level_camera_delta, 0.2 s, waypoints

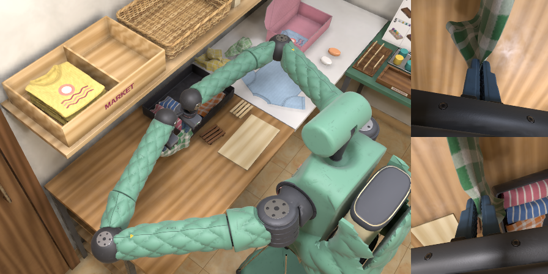R -34 1460 1156, -10 99 9, -75 -14 65, 9. L -125 1460 1052, -10 99 9, 75 13 -65, 3. Base. Camera 2474, 3 80 61, 100 -4 0

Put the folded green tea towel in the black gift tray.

R502492505500500500497 L502493504500500501497 B500500500
